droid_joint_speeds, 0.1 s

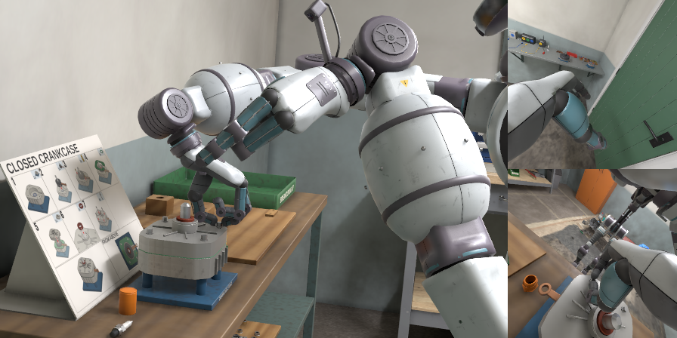R joints 121 14 -101 77 125 -105 -128, 671 31 984, 0 0 -100, -98 -20 0, 0, tips 24 43 134, 27 71 136, 9 54 92. L joints 36 56 33 139 25 -115 109, 532 589 1232, 79 5 -61, 9 -100 4, 68, tips 21 2 153, 21 -118 155, 9 -54 93. Torso joints 441. Base. Camera 272 1553 1380, 21 -96 -17, -97 -23 7

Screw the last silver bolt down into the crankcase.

[-0.05, 0.38, 0.06, 0.17, 0.39, 0.87, 1.47, 1.00, 0.005, 0.023, -0.018, 0.014, -0.048, -0.027, 0.000, 0.000, -0.016, 0.00, 0.00, -0.01, 0.02, 0.00, -0.01, 0.01, 0.43, 0.000, 0.000, 0.000, 0.000, 0.000, 0.000, 0.000, 0.000, 0.000, 0.003, 0.000, 0.000, 0.00]
